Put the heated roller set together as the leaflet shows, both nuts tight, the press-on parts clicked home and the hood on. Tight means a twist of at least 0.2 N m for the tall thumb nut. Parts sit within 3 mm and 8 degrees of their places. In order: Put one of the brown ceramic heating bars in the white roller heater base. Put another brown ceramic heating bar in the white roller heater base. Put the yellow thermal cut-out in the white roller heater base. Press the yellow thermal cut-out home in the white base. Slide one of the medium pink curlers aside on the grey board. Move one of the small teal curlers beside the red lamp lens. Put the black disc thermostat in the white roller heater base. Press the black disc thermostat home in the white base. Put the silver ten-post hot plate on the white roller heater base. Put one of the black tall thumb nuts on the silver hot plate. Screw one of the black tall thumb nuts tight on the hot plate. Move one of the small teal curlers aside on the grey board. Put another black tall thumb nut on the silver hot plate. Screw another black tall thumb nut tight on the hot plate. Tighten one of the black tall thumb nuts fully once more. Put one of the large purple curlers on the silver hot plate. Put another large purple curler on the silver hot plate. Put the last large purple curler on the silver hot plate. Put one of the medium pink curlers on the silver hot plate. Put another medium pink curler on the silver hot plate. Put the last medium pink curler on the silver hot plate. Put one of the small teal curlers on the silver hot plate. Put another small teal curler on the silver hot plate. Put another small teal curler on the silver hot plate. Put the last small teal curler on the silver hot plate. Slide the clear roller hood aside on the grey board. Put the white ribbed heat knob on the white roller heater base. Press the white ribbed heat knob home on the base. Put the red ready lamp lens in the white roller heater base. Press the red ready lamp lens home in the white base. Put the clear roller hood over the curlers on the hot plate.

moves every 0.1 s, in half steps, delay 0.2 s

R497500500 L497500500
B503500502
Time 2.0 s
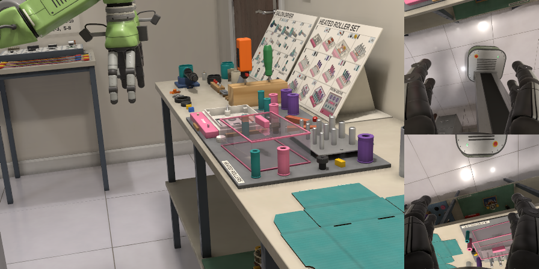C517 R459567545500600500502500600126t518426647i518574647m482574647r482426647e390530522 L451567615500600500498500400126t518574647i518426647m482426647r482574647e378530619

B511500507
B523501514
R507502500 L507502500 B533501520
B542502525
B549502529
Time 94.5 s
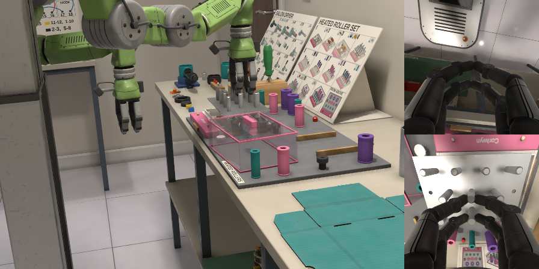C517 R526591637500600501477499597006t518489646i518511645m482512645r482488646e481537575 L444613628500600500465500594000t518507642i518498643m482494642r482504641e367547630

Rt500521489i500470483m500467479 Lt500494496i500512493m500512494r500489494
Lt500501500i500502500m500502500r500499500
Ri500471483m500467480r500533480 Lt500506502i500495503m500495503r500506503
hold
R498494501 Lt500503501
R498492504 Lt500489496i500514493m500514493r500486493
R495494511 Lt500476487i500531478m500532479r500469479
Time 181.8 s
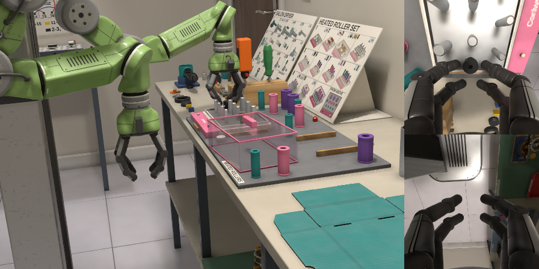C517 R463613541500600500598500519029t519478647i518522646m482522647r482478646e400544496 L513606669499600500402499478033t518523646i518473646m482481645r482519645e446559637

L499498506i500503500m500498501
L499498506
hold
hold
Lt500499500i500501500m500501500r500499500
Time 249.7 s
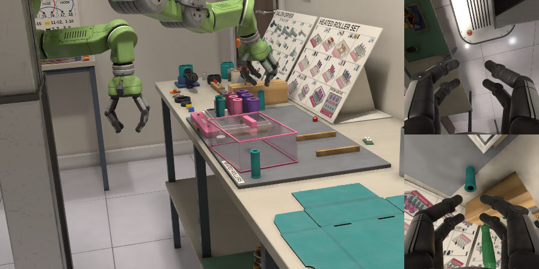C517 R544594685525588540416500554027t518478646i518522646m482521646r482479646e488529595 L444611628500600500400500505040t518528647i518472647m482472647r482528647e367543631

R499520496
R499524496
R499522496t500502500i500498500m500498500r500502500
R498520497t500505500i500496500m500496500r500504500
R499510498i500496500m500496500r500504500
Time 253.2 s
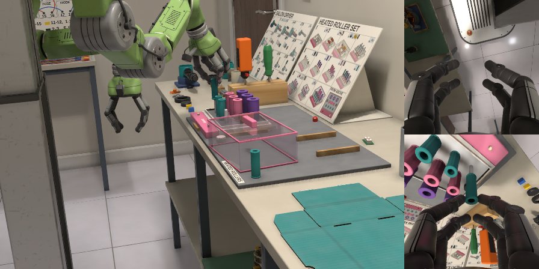C517 R508585661530588536423500564018t518483647i518517647m482511645r482489645e464554569 L443611628500600500400500505040t518528647i518472647m482472647r482528647e367543630

R502540499m500503501r500497501
R502532499t500503499i500495498m500501500r500499500
R499522498t500505498i500493497m500497499r500503499
R500512497t500503499i500497499m500498499r500502499
R500502497t500499500i500501500m500500501r500500501
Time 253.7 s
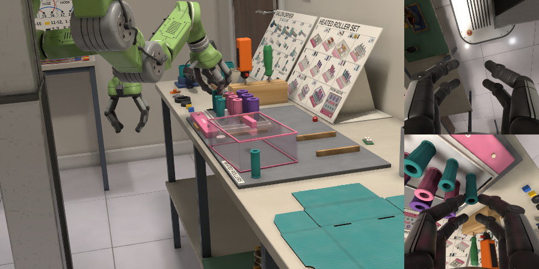C517 R508594661530588536423500564018t518483647i518517647m482513645r482487645e463556568 L443611628500600500400500505040t518528647i518472647m482472647r482528647e367543630

Ri500501500m500503500r500497500
Rt500498500i500502500m500503500r500497500
Rt500498500i500502500m500504500r500496500
Rt500497500i500503500m500504500r500496500
Rt500497500i500502500m500505501r500495501
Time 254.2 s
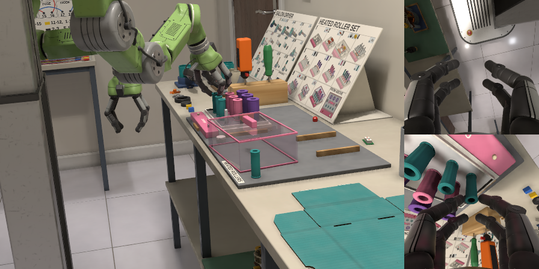C517 R508595661530588536423500564022t518481647i518520647m482515645r482485645e463557568 L443611628500600500400500505040t518528647i518472647m482472647r482528647e367543630

Rm500504501r500496501
Rm500503501r500497501
hold
R500498497m500502500
Rt500501500m500501500r500499500
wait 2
R501480494
R502462489
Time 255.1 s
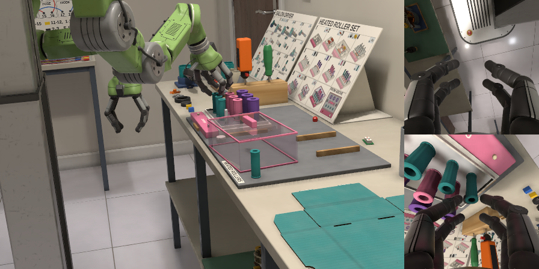C517 R508595661530588536423500564026t518479647i518521647m482521646r482479647e463557568 L443611628500600500400500505040t518528647i518472647m482472647r482528647e367543630

R505452459496496505500
R511454426491490509500
R514472403489486508500
R516494392487486509500
R517504390484486512500
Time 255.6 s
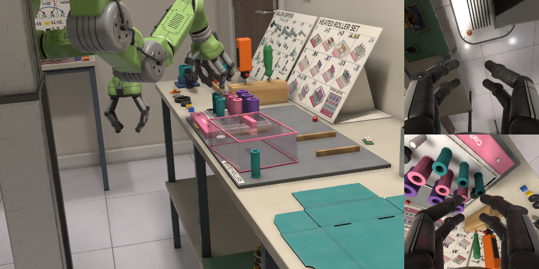C517 R509585652526590535421499561026t518479647i518522647m482521646r482479647e464555564 L443611628500600500400500505040t518528647i518472647m482472647r482528647e367543631

R517506390483484510500
R517506390483482510500
R517506390481482511500
R517506390478484511500
R515506388477482509500
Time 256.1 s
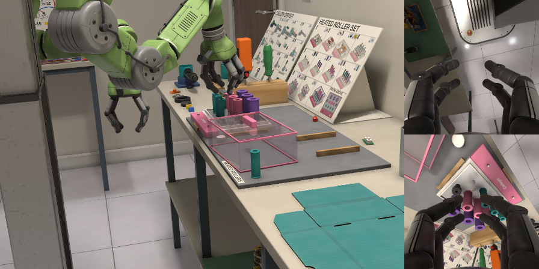C517 R514586619512596524412499547026t518479647i518522647m482521646r482479647e462556548 L443611628500600500400500505040t518528647i518472647m482472647r482528647e367543630

R517508390479482508500
R515508391479482508500
R514508389479482508500e487468475 Le500502500
R515506391477482506500e484460474 Le500504500
R514506389477482506500
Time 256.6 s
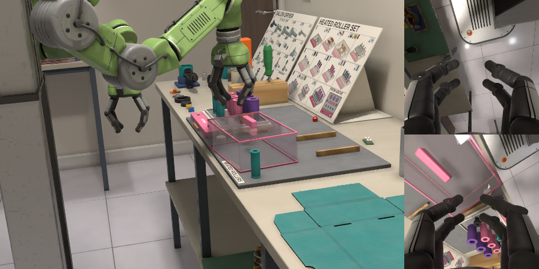C517 R518587592503600509406500534026t518479647i518522647m482521646r482479647e460553541 L443611628500600500400500505040t518528647i518472647m482472647r482528647e367543630

R514508389477482506500e486478483 Le501504502
R515508388478482504500 Le501496509
R514508389480484502500e485496486 Le501502502
R515508391481486501500e486500488 Le500494507
R515508393481486501500e489502491
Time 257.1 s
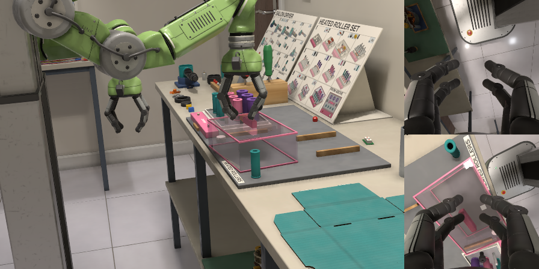C517 R522589562498599490401500517026t518479647i518522647m482521646r482479647e456546535 L444611628500600500400500505040t518528647i518472647m482472647r482528647e367544631

R512510403484488502500e490508493
R508514423486490501500e491510494 Le501494509
R505522452e492510496
R503526480e493508497 Le500492507
R499518496497498500500
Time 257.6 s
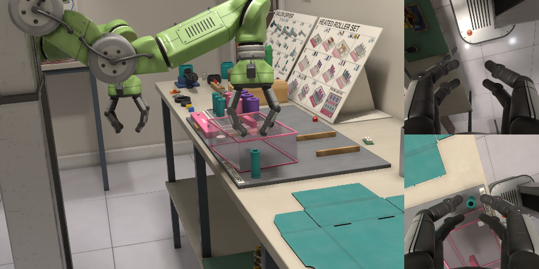C517 R525592534498597476400500505026t518479647i518522647m482521646r482479647e453548533 L444611628500600500400500505040t518528647i518472647m482472647r482528647e367544631

hold
R500500500
hold
hold
hold
hold
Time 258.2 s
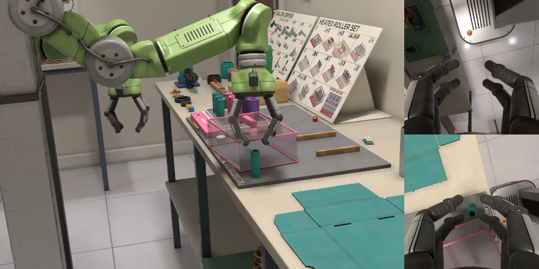C517 R526595532499597474400500504026t518479647i518522647m482521646r482479647e453549533 L443611628500600500400500505040t518528647i518472647m482472647r482528647e367544630

R498502501
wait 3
R500510500
R500522503t500499500m500501500r500499500
R501526502
R500526500t500504500i500497500m500497500r500503500
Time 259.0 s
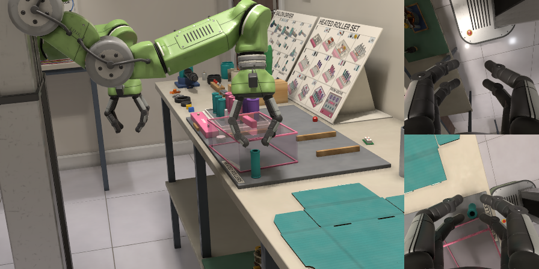C517 R525597533499597474400500504026t518479647i518522647m482521646r482479647e452550533 L443611628500600500400500505040t518528647i518472647m482472647r482528647e367544630

R500518500t500506500i500495500m500495500r500505500
R500512500t500506500i500495500
Rt500501500i500498500m500498500r500502500
Rt500505498i500492497m500492497r500508497
Rt500510496i500485494m500484494r500516494
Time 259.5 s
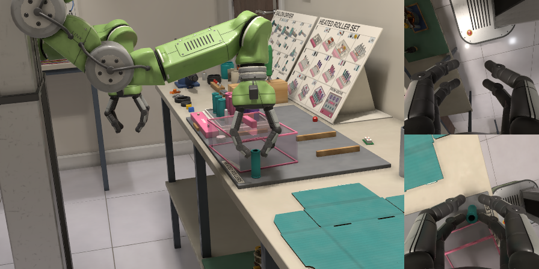C517 R525602533499597474400500504016t518485647i518517647m482518647r482482647e452552533 L443611628500600500400500505040t518528647i518472647m482472647r482528647e367544630

Rt500513494i500482492m500480492r500520492
Ri500488494m500482492r500518492
R500498500t500493504i500509505m500498501r500502501
R500482500t500492504
R502462499
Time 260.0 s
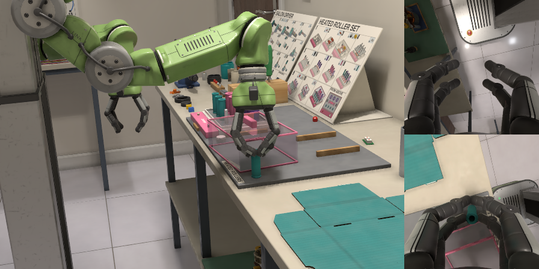C517 R525602533499597474400500504000t518493643i518505642m482516646r482484646e452552533 L443611628500600500400500505040t518528647i518472647m482472647r482528647e367544630

R505434504i500504501m500496499
R511412512503500500500m500495499r500504499
R525414534510500500500r500505499
R540430560517500500500m500494499e554464513
R549454578520500500500m500494498r500506498e563478519 Le501494509
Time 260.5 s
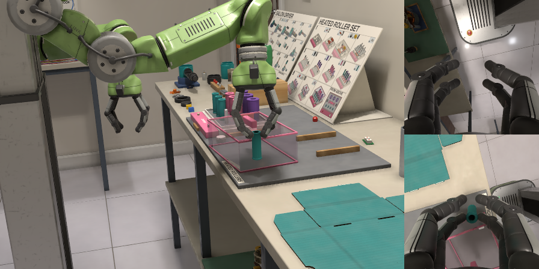C517 R527586535499597476400500504013t518485647i518514647m482517648r482483648e456542534 L443611628500600500400500505040t518528647i518472647m482472647r482528647e367544630

R550476590522500499500
R543490597520500500500m500493497r500507497
R535496603517500500500
R524500606513500498500m500493497r500507497
R511504608510500497500r500508497
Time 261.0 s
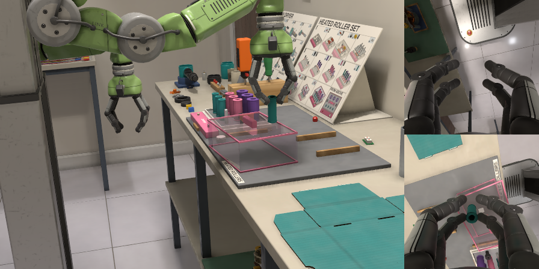C517 R539578559499600493400499504013t518485647i518515647m482516648r482483647e472537540 L444611628500600500400500505040t518528647i518472647m482472647r482528647e367544631

R498504610m500492497
R485504609r500508497
R471506607499500498500m500491497r500509497
R459506604494500499500
R447504597490500500500
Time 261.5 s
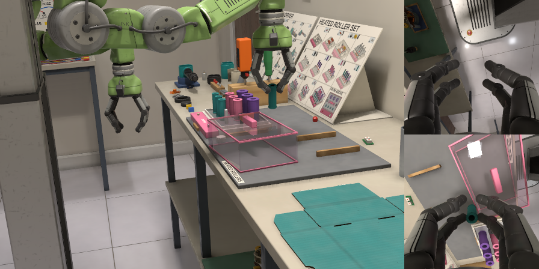C517 R540578586499600498400500504013t518485647i518515647m482516647r482484647e477535549 L444611628500600500400500505040t518528647i518472647m482472647r482528647e367544631

R438504592486500501500m500490497r500510497
R431502586483500500500m500490496
R427502580481500501500
R429508566481500501500m500489496
R440514550486500501500r500511496
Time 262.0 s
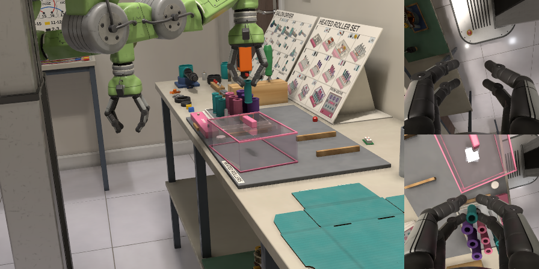C517 R526579612500599486400500504013t518485647i518515647m482516647r482484647e476530563 L444611628500600500400500505040t518528647i518472647m482472647r482528647e367544631

R465520527493500500500m500489496
R487522509498500501500r500512496
R497516500m500488496
hold
Rr500513495
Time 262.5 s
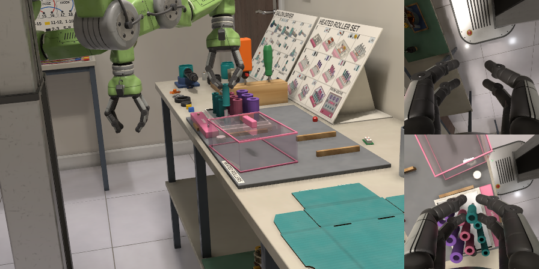C517 R513584624499596474400500504013t518485647i518515647m482516647r482484647e474527574 L443611628500600500400500505040t518528647i518472647m482472647r482528647e367544631

R499498498
Rm500487495
Rr500513495
R499498496r500514495
Rm500486495
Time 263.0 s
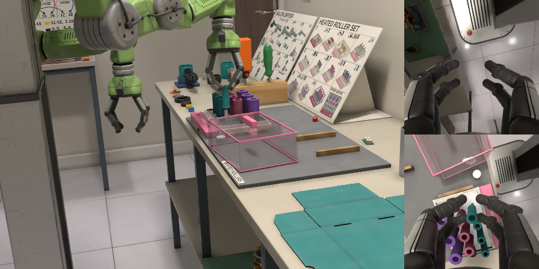C517 R513585624499597474400500504013t518485647i518515647m482516647r482484647e474527573 L443611628500600500400500505040t518528647i518472647m482472647r482528647e367544630

hold
hold
R498504497m500485495r500515495
R498512497
R498524497m500485494r500515494
R499534498
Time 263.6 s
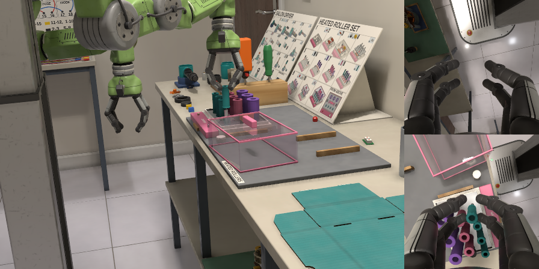C517 R513585623499597474400500504013t518485647i518515647m482516647r482484647e474527573 L444611628500600500400500505040t518528647i518472647m482472647r482528647e367544630

R499538498m500484494r500516494
R499534498
R499526498
R500516497t500498500i500502500m500486494r500514494
Rt500493499i500507500m500491494r500509494
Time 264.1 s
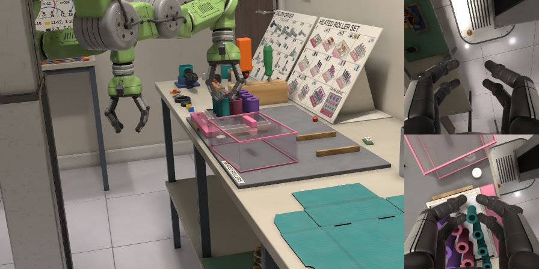C517 R512594623499597474400500504013t518485647i518515647m482516647r482484647e474532573 L444611628500600500400500505040t518528647i518472647m482472647r482528647e367544631

Ri500506500m500492494r500508494
Rt500496500m500493495r500507495
Rm500493496r500506496
Rm500494498r500505498
Rm500495499r500504499
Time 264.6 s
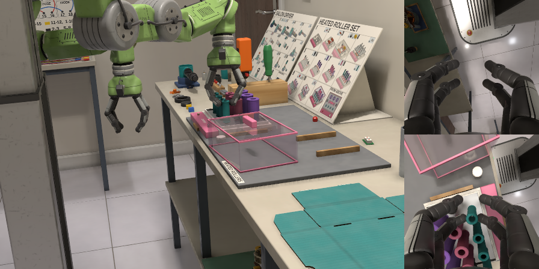C517 R513596623499597474400500504026t518479647i518521647m482517644r482484644e474534573 L444611628500600500400500505040t518528647i518472647m482472647r482528647e367544630

Rm500496499r500504499
Rm500497499r500503500
R499502498m500498500r500502500
R499504498t500498500i500503500m500501500r500499500
Rt500497500m500503500r500498500
Rm500504501r500497501
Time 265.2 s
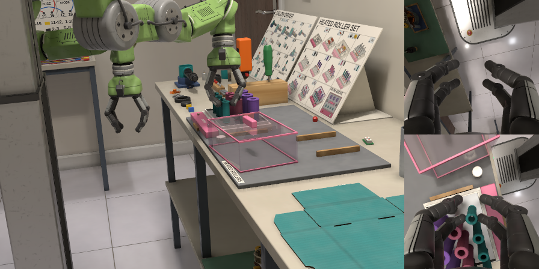C517 R512596623499597474400500504027t518478647i518521647m482517645r482482645e474534573 L444611628500600500400500505040t518528647i518472647m482472647r482528647e367544630

Rm500504501r500496501
Rm500504501r500496501
Rm500503501r500496501
hold
hold
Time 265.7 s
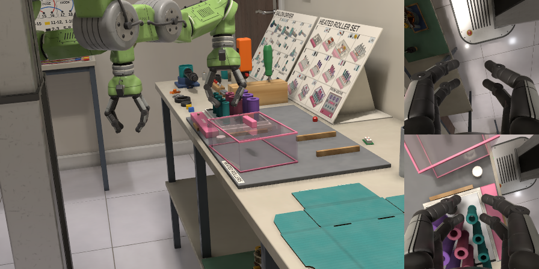C517 R512596623499597474400500504032t518476647i518524647m482523646r482477646e474534573 L444611628500600500400500505040t518528647i518472647m482472647r482528647e367544630

R500484497m500501500
R502468489502498499500
R508460463504492499500e490500465
R515460432508486501500t500503500i500497500m500497500r500503500e484512440
R522472410513482501500t500505500i500495500m500495500r500505500
R525486401516480501500t500505500i500495500r500505500
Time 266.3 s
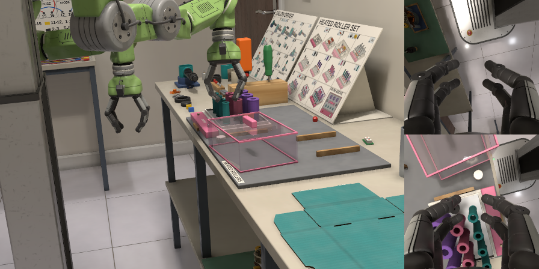C517 R513591620500597476400500501032t518476647i518524647m482524646r482476647e473533569 L444611628500600500400500505040t518528647i518472647m482472647r482528647e367544630

R526492395514478502500t500503499i500496499m500496499r500504499
R527492397515476504500t500511496i500484495m500485495r500515495
R528494399515476504500t500503499i500496499m500497499r500504499
R526496402512478503500t500507498i500490497m500491497r500510497
R523502415510482503500t500495503i500507503m500506503r500494503
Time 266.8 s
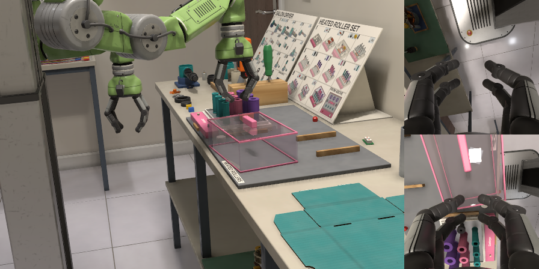C517 R521586592502600493402500479009t518486645i518512644m482512644r482488644e464541544 L443611628500600500400500505040t518528647i518472647m482472647r482528647e367544630

R518510433507488503500t500495502i500507502
R509518461
R502520486
R500514497
Rr500499500
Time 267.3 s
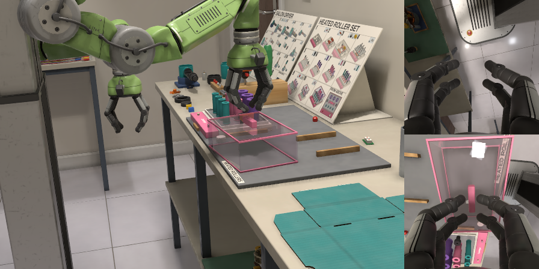C517 R525588575500600501405500468018t518482647i518517646m482516646r482484647e461544538 L443611628500600500400500505040t518528647i518472647m482472647r482528647e367544630

R500500500500498500500
hold
hold
hold
hold
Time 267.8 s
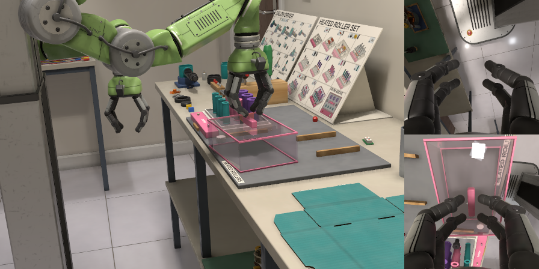C517 R526589575500600500406500467020t518482647i518518646m482517647r482482647e461545538 L443611628500600500400500505040t518528647i518472647m482472647r482528647e367544630

R501500502
hold
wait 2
R498510501
R497520500
R499526498
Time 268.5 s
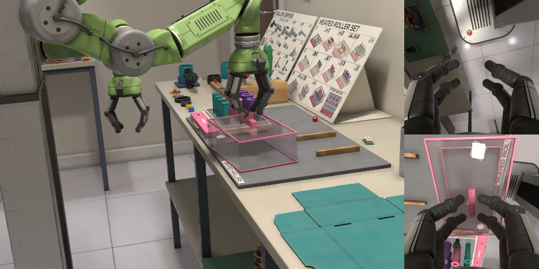C517 R526590575500600500405500467020t518482647i518518646m482517647r482482647e461545538 L443611628500600500400500505040t518528647i518472647m482472647r482528647e367544630

R500526500t500503500i500498500m500497500r500503500
R500520500t500505500i500496500m500495500r500506500
R499512498t500505500i500496500m500495500
R499506498t500505500i500496500m500495500r500506500
Rt500501500i500495500m500499500r500501500
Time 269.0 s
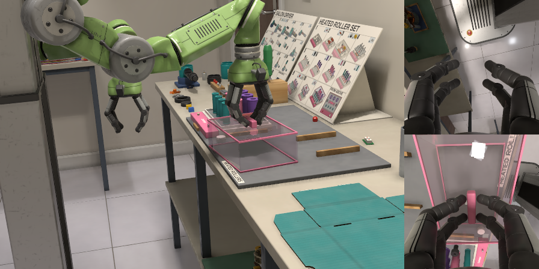C517 R526596575500600500406500467013t518486647i518515646m482514647r482486647e460549538 L444611628500600500400500505040t518528647i518472647m482472647r482528647e367544630

Rt500506497i500492497m500491496r500509496
Rt500517492i500477489m500475487r500525487
R500500500t500526486i500466479m500464478r500537477
R502490499t500525486
R505478496
R522480486t500523487r500534479
